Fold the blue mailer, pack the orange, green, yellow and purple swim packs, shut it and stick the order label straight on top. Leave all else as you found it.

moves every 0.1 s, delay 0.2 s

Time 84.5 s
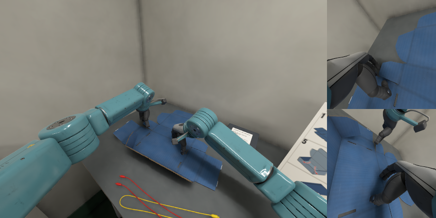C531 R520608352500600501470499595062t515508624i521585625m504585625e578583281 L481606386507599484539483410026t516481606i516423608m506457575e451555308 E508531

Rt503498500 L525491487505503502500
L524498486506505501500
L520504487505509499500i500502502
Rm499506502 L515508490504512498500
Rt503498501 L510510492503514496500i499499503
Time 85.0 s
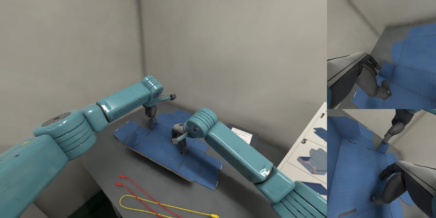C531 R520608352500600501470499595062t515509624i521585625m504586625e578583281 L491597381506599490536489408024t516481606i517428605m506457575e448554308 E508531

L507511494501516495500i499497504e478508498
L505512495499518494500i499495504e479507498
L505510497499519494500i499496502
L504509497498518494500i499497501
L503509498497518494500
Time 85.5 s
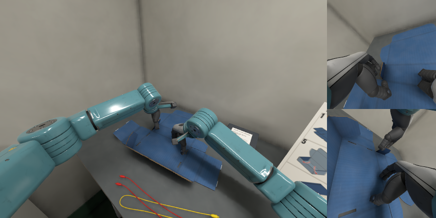C531 R520608352500600501470499595062t515508624i521585625m504586625e578583281 L496600376510599494514493401024t516481606i517428608m506457575e438558307 E508531

L502509499497518494500
L503510499497519494500
L502511500497519494500i500500499
L502512500496518495500
Rm500506501 L501513501496518496500
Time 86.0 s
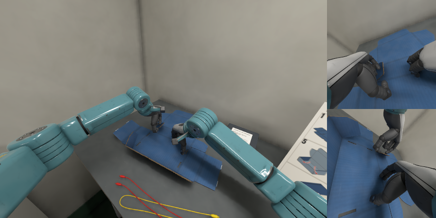C531 R520608352500600501470499595062t515508624i521585625m504586625e578583281 L498604374518597485476490403026t516481606i516424609m506457575e433562306 E508531

L502514501496518496500i500500499
L501515501495518496500
L501510502496517496500
L500487503499509495500i500501499
L499465505501500494500i500501500
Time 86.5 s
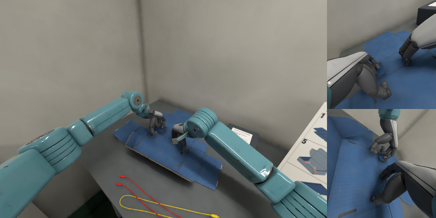C531 R520608352500600501470499595062t515508624i521585625m504586625e578583281 L499609373519594472445486417026t516481606i516424607m506457575e438564306 E508531

Rm499506501 L496457511503494494500
L495463517503491493500
Rt503497500 L493473526503487493500
L491482530502486493500
L495492521501490495500
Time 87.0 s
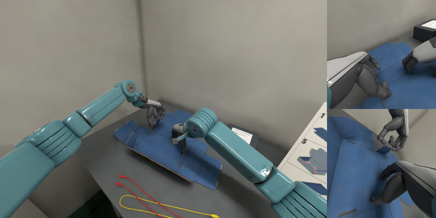C531 R520608352500600500470500595062t515509624i521585625m504586625e578583281 L498594376529592474443495418025t516481606i516425607m506457575e437559307 E508531

L499499509501496498500
hold
Ri500501500
hold
R502516497499502499500t503492500i500506500m499512501 L500501500501504501500
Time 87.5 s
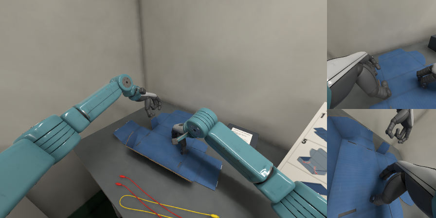C531 R520608352500600501470499595062t515508624i521585625m504586625e578583281 L496589384538591481455501411025t516481606i516425607m506457575e438557308 E508531

R504505496498504499500t503491500i500508500m499513501 L500500497503511503500
R505497494497507499500t503490500m499513501 L500498494505516504500
R508490493498511499500t499498500 L500497492506518504500
R508486489499514500500t498502500i500499500m500503500 L500497490506518504500
R509488486499517500500t498503500m501494500e503496501 L500497489506518504500
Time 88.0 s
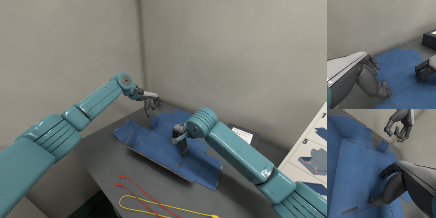C531 R521607349501600498475502597079t518501624i521592625m504596626e578583280 L496588382533593481444502417025t516481606i516425607m506457575e439556307 E508531

R509492485498518499500m501492499e507492503 L500497490506518504500
R510493485498519499500t499501500i500499500e509486505 L499498491506518504500
R510493484499519499500e508488504 L500498490506518504500
R511493484499519499500m500499500e504492502 L500498489506518503500
R510494485498519499500e503491503 L499498490506518504500
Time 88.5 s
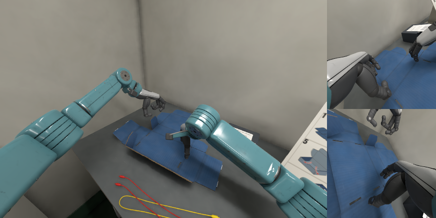C531 R526601342500600496505504600074t516502624i521591625m504592625e581579281 L495586377520597483420506440025t516481606i516425607m506457575e440553307 E508531

R510494485498519500500e503489504 L499497490506518504500
R510495485499519500500e504488504 L500497490506518504500
R510495486499519499500e505483505 L500498490506518504500
R510496488499519499500e509471508 L499499489506517504500
R510498489499519500500e511463508 L499500486505517504500
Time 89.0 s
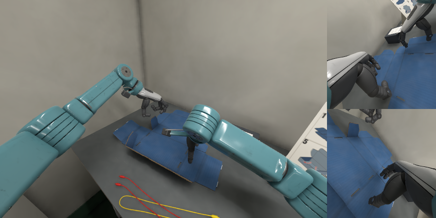C531 R531598334499600495539505592074t515503624i521591625m504591625e584574283 L495585372509599490405505470025t516481606i516425607m506457575e442551308 E508531

R511499490499520500500e509463507 L499505483504515503500e487507498
R510499490499520500500e505467505 L500510477504512502500e476515497
R510500491499519500500e503471504 L499518470502508502500
R510500491499519500500e502473502 L499523464501504501500
R510500491500519500500e500476502 L499520468500502500500
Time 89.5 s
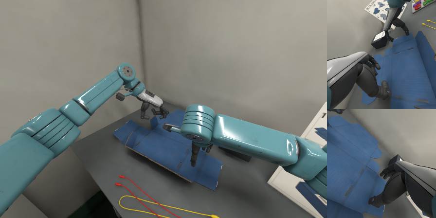C531 R537597328498600495568505573074t515503624i521591625m504591625e588558286 L494586364501600499400501498025t516481606i516425607m506457575e437554307 E508531

R509499490500519500500e500479501 L499511482
R510500490499519500500e499482501
R511500491499519500500e500483500
R510500491500519500500e501485499
R509499490500520500500e500487499
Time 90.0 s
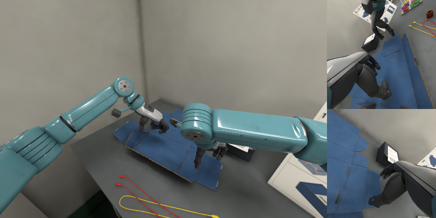C531 R542596323496600495589506545074t515503624i521591625m504591625e588546287 L494593352500600500400500503025t516481606i516425607m506457575e426563304 E508531

R510499490499520500500e500489499
R510500490499519500500e500487499
R508500493499514500500e500488499
R504499497500507500500e500493499
R501500499
